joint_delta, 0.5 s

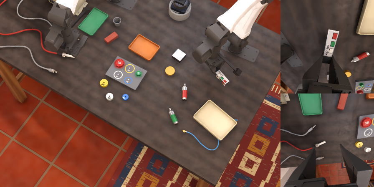R joints 0 26 73 83 89 0, 396 -295 121, -3 2 -100, -1 100 2, 75. L joints 21 -20 132 69 89 -96, 242 274 71, -2 0 -100, 89 -46 -2, 22. Camera 1154 409 1799, -36 -19 -91, -45 89 -1

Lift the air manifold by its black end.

L559582430489500886490
